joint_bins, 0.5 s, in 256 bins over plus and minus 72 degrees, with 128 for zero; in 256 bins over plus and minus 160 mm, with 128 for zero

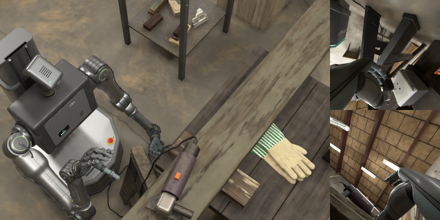R joints 57 12 138 6 -51 0, 586 -116 1064, 94 24 22, -28 21 94, 114, tips 18 -13 147, 25 124 148, 5 125 149, -15 125 145, -33 123 122. L joints 0 13 43 -31 85 -75, 493 304 214, 87 -1 49, 1 100 1, 28, tips 18 -35 147, 26 -80 149, 5 -81 149, -15 -76 145, -33 -78 130. Torso joints 280. Camera 1096 -414 2484, -31 37 -87, 78 63 -1

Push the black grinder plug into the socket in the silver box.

128 128 128 128 128 128 255 128 128 128 128 128 128 128 128 128 128 128 128 128 128 128 130 128 129 128 125 129 28 128 128 128 128 128 128 128 128 128 128 128 128 128 128 128 128
